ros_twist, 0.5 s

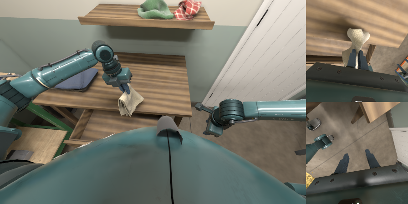R 346 -230 820, 17 -6 -98, 94 -31 17, 50. L 452 172 910, 0 -21 -98, -1 -98 21, 8. Base. Head 6 54. Camera 102 7 1331, 58 6 -81, 10 -100 0

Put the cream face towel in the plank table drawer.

right_twist: {linear: {x: 0.000, y: 0.000, z: 0.000}, angular: {x: 0.00, y: 0.00, z: 0.00}}
right_gripper: {position: 0.050}
left_twist: {linear: {x: -0.126, y: 0.110, z: -0.015}, angular: {x: -0.19, y: 0.01, z: 0.04}}
left_gripper: {position: 0.006}
cmd_vel: {linear: {x: 0.000, y: 0.000}, angular: {z: 0.000}}
head: {pan: 0.00, tilt: 0.00}
